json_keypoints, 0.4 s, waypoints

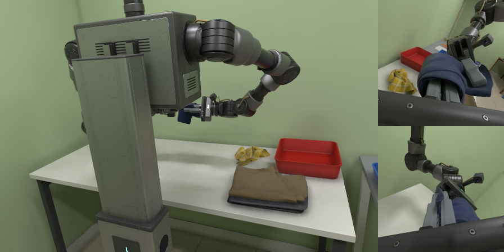R 399 7 342, -23 97 6, 66 11 74, 3. L 456 16 329, 22 -97 -5, -96 -23 16, 4. Base. Camera -715 -499 636, 87 39 -30, 39 -92 -8
{"right": {"points": [425.9, -109.6, 334.8, 391.2, 5.8, 333.1, 406.4, 8.3, 350.2]}, "left": {"points": [429.9, 132.4, 335.1, 444.8, 12.9, 330.6, 467.9, 18.3, 326.7]}, "base": [0.0, 0.0, 0.000]}

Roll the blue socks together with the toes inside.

{"right": {"points": [423.0, -110.0, 327.7, 389.3, 5.6, 326.8, 402.5, 7.8, 341.6]}, "left": {"points": [430.6, 132.9, 336.5, 448.0, 13.9, 331.0, 467.4, 18.5, 329.9]}, "base": [0.1, 0.0, 0.000]}
